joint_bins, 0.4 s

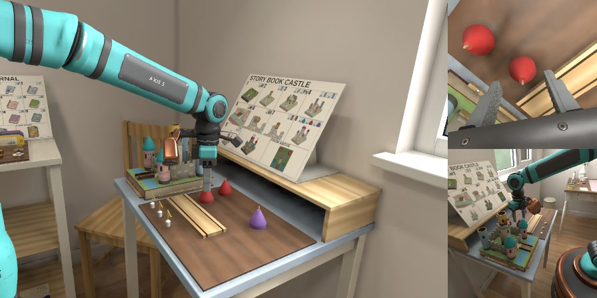R joints -27 -4 117 0 68 -140, 530 242 65, 0 0 -100, -22 -98 0, 58. Camera 335 -547 415, 28 91 -29, 96 -28 4

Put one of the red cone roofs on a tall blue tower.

128 132 136 128 116 128 134
